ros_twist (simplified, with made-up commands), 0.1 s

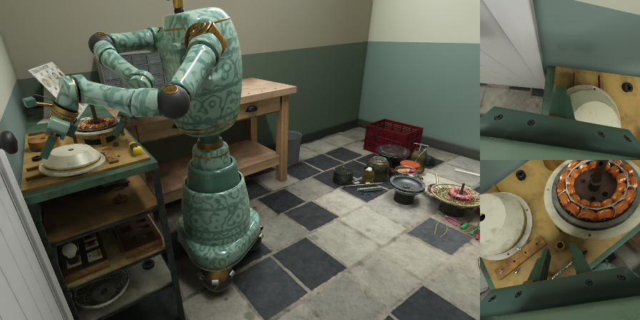R 393 64 890, 52 -23 -82, -40 -92 1, 38. L 621 254 921, 57 -3 -82, -5 -100 0, 0. Base. Camera 502 1223 1237, -43 -80 -42, -87 49 -5

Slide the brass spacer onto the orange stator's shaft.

right_twist: {linear: {x: -0.004, y: 0.006, z: -0.026}, angular: {x: 0.00, y: 0.00, z: 0.00}}
right_gripper: {position: 0.038}
left_twist: {linear: {x: 0.000, y: 0.000, z: 0.000}, angular: {x: 0.00, y: 0.00, z: 0.00}}
left_gripper: {position: 0.000}
cmd_vel: {linear: {x: 0.000, y: 0.000}, angular: {z: 0.00}}
